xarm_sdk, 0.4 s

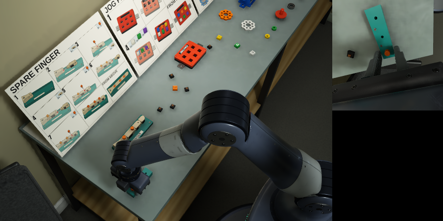R 522 179 34, 0 0 -100, -100 8 0, 29. Base. Camera 195 517 1177, 28 -47 -84, -86 -52 0
arm.set_servo_cartesian([521.7, 179.1, 34.3, -179.8, -0.2, -94.6])
arm.set_gripper_position(224)
base.move(0.0, 0.0, 0.0)

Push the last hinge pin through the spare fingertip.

arm.set_servo_cartesian([521.7, 179.0, 34.4, -179.7, -0.2, -94.6])
arm.set_gripper_position(2)
